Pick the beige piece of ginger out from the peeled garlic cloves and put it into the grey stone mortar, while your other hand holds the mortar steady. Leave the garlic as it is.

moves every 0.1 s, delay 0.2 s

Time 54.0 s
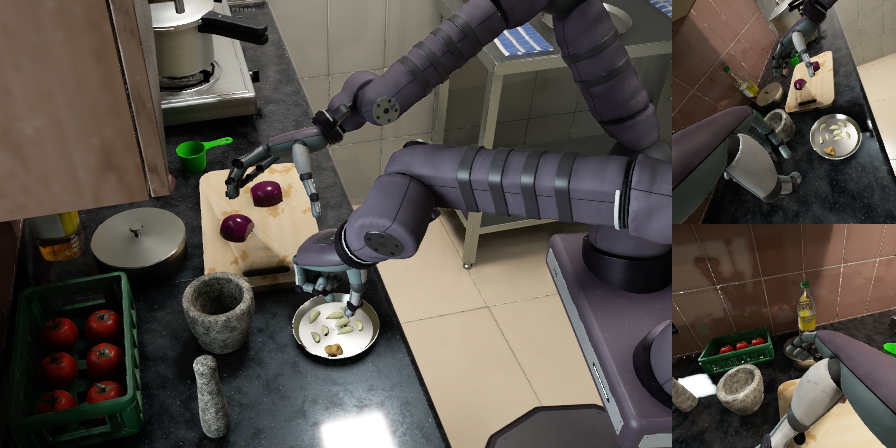C540 R468699492472566430405492530114t515465632i521619635m504619635r487620630l471620612e585623543 L497691433500600500565500424009t515478639i515443640m507465580r491468570l478468563e597620388

R485532481479508505500 L499531531501523500500t499505502i498488504m500500502r500500502l500500502
R487531480480508505500 L499532529501523500500t499505502
R489528481482507505500 L499534523500523500500
R492524482484506504500 L500535518500522501500
R494518486487504503500 L500533512500520501500
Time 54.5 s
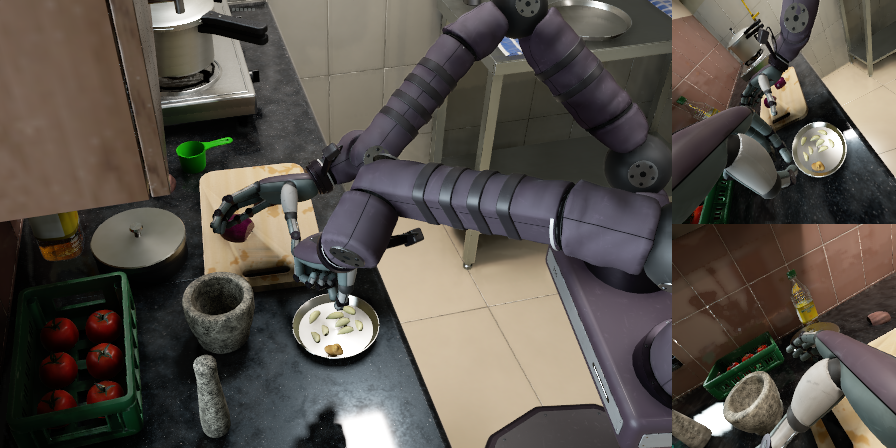C540 R460711484460540418410496542114t515465632i521619635m504619635r487620630l471620612e571637548 L496705446500600500535500406004t515473639i515443640m507465580r491467570l478468563e584630388

R497512490491503502500 L501529506501517500500
R498506494 L501523503501513500500
R500503497 L501517500500509500500
R501500498499500500500 L501510500500506500500
L501504500
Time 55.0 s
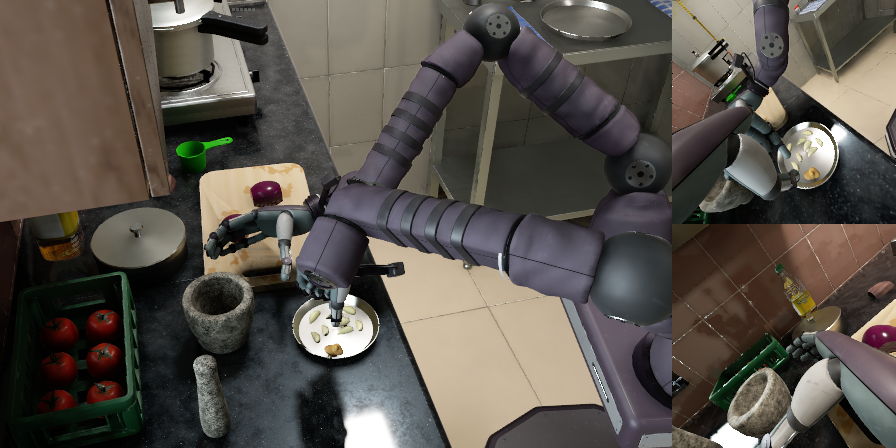C540 R457717479454526415412500547114t515465632i521619635m504619635r487620630l471620612e565645549 L496718450500600500509500400007t515475640i515441640m507465580r491467570l478468563e575639387

R501499500
hold
hold
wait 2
L502499500
R502498500 L502498500
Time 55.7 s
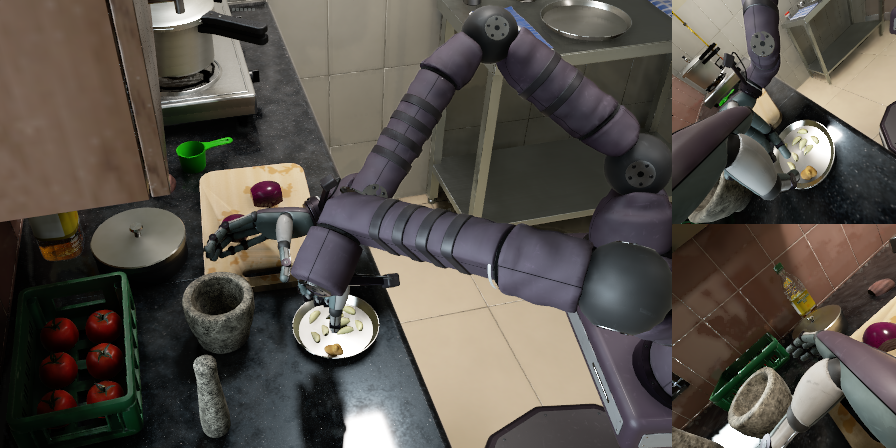C540 R457717479454526415412500547114t515465632i521619635m504619635r487620630l471620612e565645549 L496720450500600500506500400007t515475640i515441640m507465580r491467570l478468563e574640387

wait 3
R501499499 L501500499
R500500497 L501504500
R498501494 L501509500
R495503489 L501516501
R492504484 L500521501
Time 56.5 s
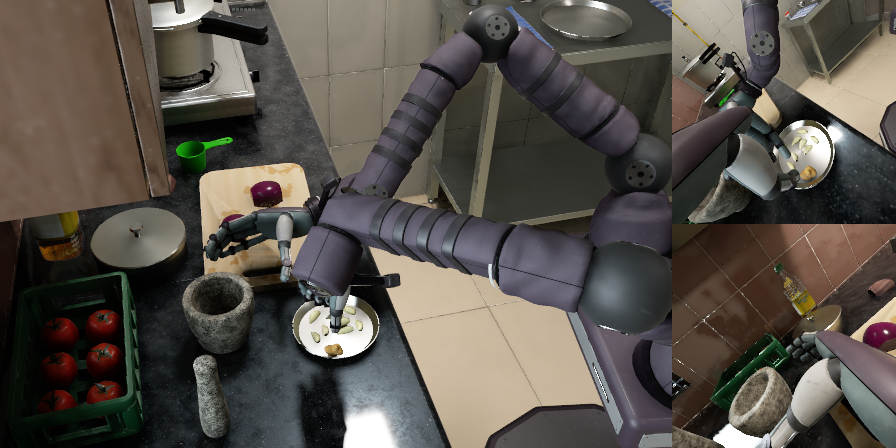C540 R457717478454526415412500547114t515465632i521619635m504619635r487620630l471620612e565645549 L496721450500600500506500400007t515475640i515441640m507465580r491467570l478468563e574640387

R489506479 L500525501
R487507474 L500526501
R486509472 L501523501500501500500
R485508471t500504502i500496503m500494503r500495503l501494504 L501518501e493511497
R487507474 L501513502e494510498
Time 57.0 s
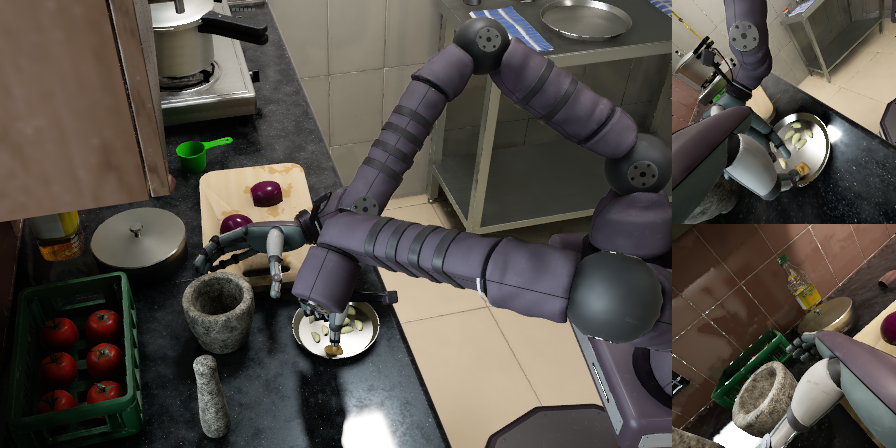C540 R452720468454526415412500547114t515465632i521619635m504619635r487620630l471620612e559649543 L495731451500600500505500400007t515475640i515441640m507465580r491467570l478468563e571644387

R488506478t500504502i500496503r500495503 L501509502
R492505484i500497502 L501506503
R494502489t500506503i500492503m500494502r500493503l501495503 L501504503
R498501494t500508504i500487502m500488502r500488502l501488505 L501503504
Rt500495498i500488502r500489502l501488504 L501501504
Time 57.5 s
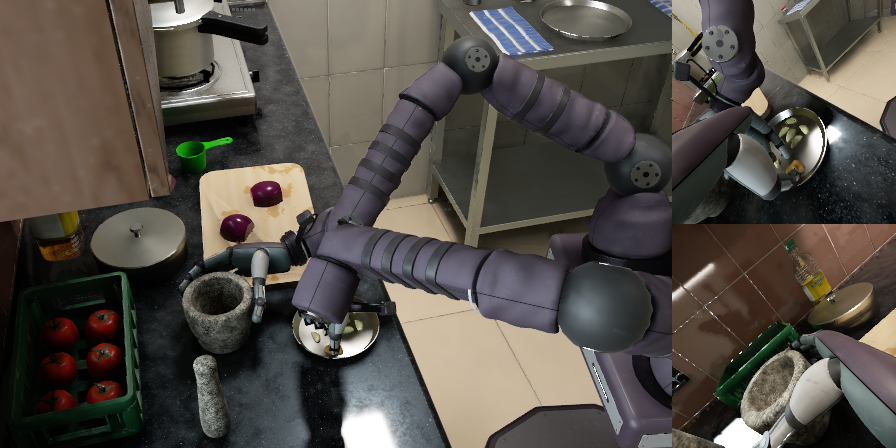C540 R447723460455526415412500547114t515471634i521613639m504613639r488613634l472614617e555654535 L495735452500600500505500400007t515475640i515441640m507465580r491467570l478468563e569646386

Rt501494497i500488501m500489501r500487500 L501500505
Rt501502501i500497501m500500501r500495500 L500499504
Rt501512505i500498501m500501500r500499500 L501500501
Rt499513506i500498501r500499500 L501502498
Rm500498500r500499500 L501504497
